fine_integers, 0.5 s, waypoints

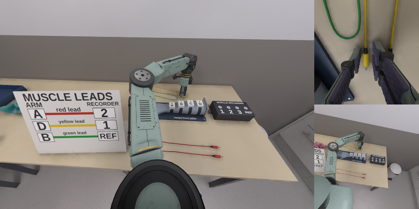R 815 -176 20, -11 0 -99, 92 -37 -10, 20. Base. Camera 235 1 533, 68 1 -73, 1 -100 0
81538,-17597,2048,-25473,-17278,1367,1991,0,0,0

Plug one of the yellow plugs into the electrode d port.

81443,-17684,3262,-25708,-16949,1406,7,2,-4,-1
